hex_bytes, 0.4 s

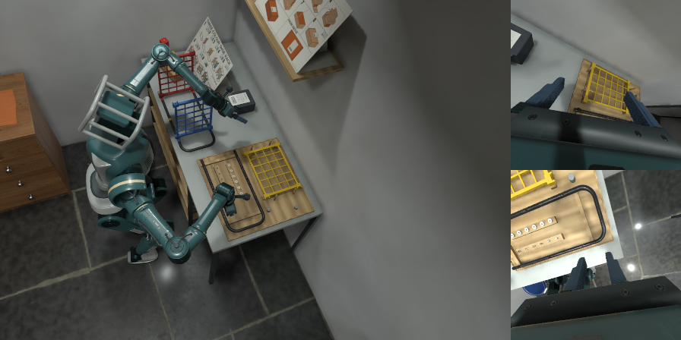R 110 1608 709, 17 98 5, 30 0 -95, 36. L 140 1560 1215, 75 65 9, 40 -34 -85, 110. Base. Camera 1854, 12 86 50, 99 -14 0

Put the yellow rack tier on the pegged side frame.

800800800800800800AD350E9CFB6895370E92D000800800800
